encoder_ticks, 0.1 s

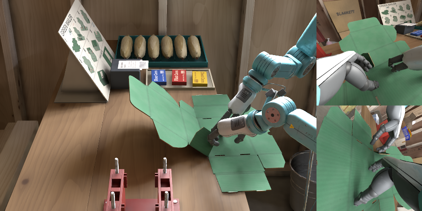R joints 22 13 -47 111 4 -74 -6, 432 -31 19, 27 -23 -93, 62 78 -1, 95, tips 16 -9 124, 21 98 126, 4 103 125. L joints 21 33 -36 114 29 -57 55, 459 100 50, -1 -51 -86, -100 1 0, 44, tips 15 -18 125, 21 -77 125, 4 -76 125. Torso joints 352. Base. Camera 668 1201 772, -1 -88 -48, -100 1 0
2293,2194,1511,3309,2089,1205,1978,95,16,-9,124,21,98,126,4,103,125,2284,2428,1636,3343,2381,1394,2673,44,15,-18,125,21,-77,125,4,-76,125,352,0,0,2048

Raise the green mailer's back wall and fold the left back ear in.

2326,2209,1523,3296,2203,1184,1918,87,16,-1,125,22,96,127,4,102,125,2326,2528,1615,3337,2520,1425,2560,44,16,-18,125,21,-77,125,5,-76,125,354,0,0,2048
